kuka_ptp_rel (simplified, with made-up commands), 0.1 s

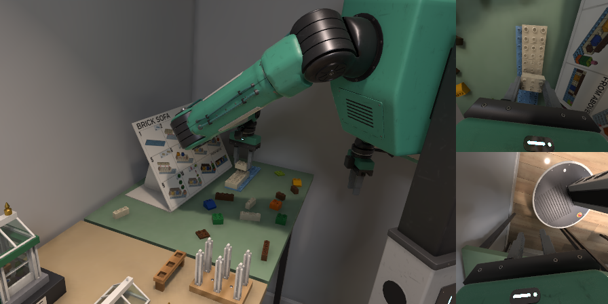R joints 2 29 -54 132 19 -108 -7, 265 -118 82, 0 -1 -100, -94 34 0, 34. L joints 45 29 -66 88 52 -87 -2, 573 151 62, -1 0 -100, 80 60 -1, 47. Torso joints 791. Base. Camera -521 694 608, 85 -37 -38, -37 -93 7

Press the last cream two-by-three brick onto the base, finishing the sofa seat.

L: PTP_REL {A1 0.17, A2 -1.41, A3 0.30, A4 -1.56, A5 -0.54, A6 -0.02, A7 1.79}
L: GRIP(36.6)
